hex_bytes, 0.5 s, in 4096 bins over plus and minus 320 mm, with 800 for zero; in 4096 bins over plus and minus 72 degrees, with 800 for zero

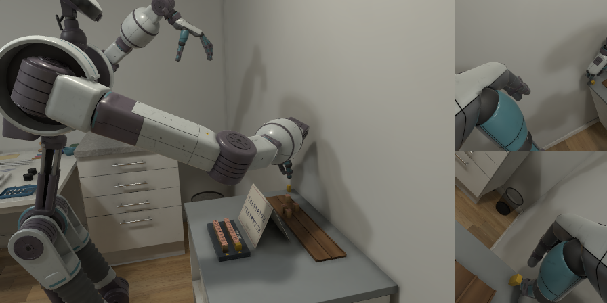R 234 522 1341, 22 97 10, -30 -3 95, 11, tips 22 36 153, 24 80 155, 9 54 92. L -152 36 1560, 0 100 0, -97 0 -22, 119, tips 21 14 152, 30 -130 154, 6 -130 154. Base. Camera 619, -1 30 95, 100 3 0

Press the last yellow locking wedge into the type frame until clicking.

80D8138967F37F77E0E9C800800800800800800800800800800800800800800800000800800800800800800800800800800800800
